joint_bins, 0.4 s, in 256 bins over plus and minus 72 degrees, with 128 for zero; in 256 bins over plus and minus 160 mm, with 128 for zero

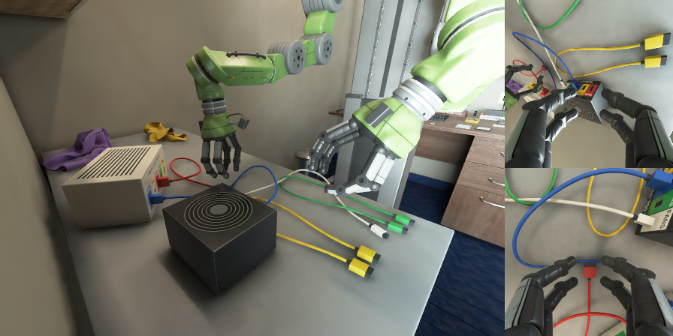R joints -2 9 59 24 46 -113 20, 582 -140 67, -2 14 -99, 94 34 3, 35, tips 18 -25 147, 18 25 147, -18 25 147, -18 -26 147. L joints 12 -6 47 71 74 -116 -68, 578 153 146, 34 -52 -79, 32 85 -42, 35, tips 18 25 146, 18 -26 147, -18 -25 147, -18 25 146. Torso joints 748. Base. Camera 913 319 325, -62 -66 -41, -72 69 -2

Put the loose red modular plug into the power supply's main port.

127 133 119 126 123 135 127 70 128 128 128 128 128 128 128 128 128 128 128 128 128 128 128 128 128 128 128 70 128 128 128 128 128 128 128 128 128 128 128 128 128 128 128 128
